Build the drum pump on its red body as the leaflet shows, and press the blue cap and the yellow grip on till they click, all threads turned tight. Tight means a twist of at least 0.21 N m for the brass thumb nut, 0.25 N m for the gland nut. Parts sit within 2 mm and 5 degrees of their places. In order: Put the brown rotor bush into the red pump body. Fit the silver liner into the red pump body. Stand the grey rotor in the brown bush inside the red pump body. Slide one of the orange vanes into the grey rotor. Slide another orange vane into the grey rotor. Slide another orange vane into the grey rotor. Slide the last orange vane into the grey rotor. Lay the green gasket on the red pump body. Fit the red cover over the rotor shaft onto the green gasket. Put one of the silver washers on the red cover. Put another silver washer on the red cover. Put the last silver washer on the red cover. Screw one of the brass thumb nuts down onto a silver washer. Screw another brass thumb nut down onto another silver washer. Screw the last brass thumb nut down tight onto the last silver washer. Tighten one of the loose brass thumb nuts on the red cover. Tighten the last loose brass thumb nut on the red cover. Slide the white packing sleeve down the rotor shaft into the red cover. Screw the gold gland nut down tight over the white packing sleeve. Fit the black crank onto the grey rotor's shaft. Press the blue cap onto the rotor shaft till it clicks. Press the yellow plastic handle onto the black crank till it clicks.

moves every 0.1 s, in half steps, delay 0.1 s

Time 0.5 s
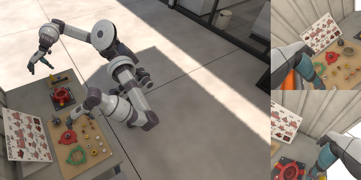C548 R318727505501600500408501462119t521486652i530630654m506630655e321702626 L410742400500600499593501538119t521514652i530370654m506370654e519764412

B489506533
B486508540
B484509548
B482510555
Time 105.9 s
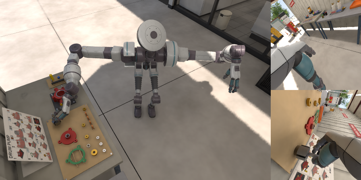C548 R342785436420540456548499412012t521541654i534574655m509574655e359748595 L674742479500600499499501600119t521514652i530370654m506370654e703763586

Rt501513496i498493498m500495498
Rt503527490i497487495m499490494
Rt505537483i497482492m499485491
Rt505536484m499485492
Ri497481492m499484492
Ri497481493
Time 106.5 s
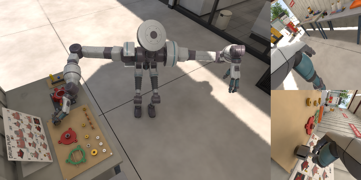C548 R342785436420541456548499412009t521544653i533573654m508573654e359748595 L674742479500600499499501600119t521514652i530370654m506370654e703763586

Rt504535485
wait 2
R500494498
R500488498
R502484500
R502480502
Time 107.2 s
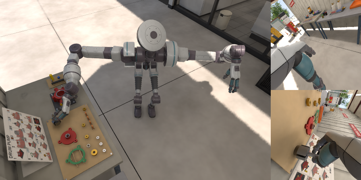C548 R342785436420541456548499412009t522544653i534573655m508573654e359748595 L674742479500600499499501600119t521514652i530370654m506370654e703763586

hold
hold
R502492500
hold
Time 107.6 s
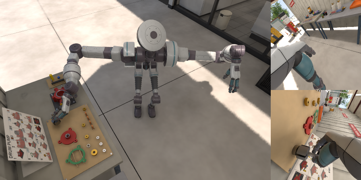C548 R342783436420541456548499412009t522544653i534573655m508573654e359748595 L674742479500600499499501600119t521514652i530370654m506370654e703763586

R502490500
R502482502
R501474508500502502500
R500470524500512500500
